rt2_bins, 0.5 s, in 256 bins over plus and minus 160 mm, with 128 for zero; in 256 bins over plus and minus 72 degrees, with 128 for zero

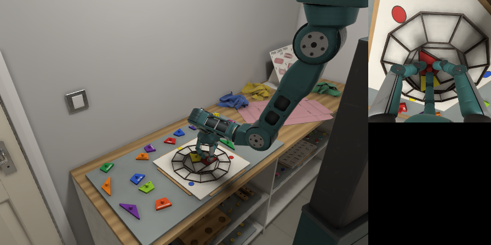R 437 101 52, 0 1 -100, -29 96 1, 17, tips 0 -17 152, 14 8 152, -14 8 152. Base. Camera -357 595 785, 78 -37 -51, -45 -89 -4

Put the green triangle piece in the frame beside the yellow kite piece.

0 129 125 142 128 128 129 218 128 128 128 128 128 128 128 128 128 128 128 128
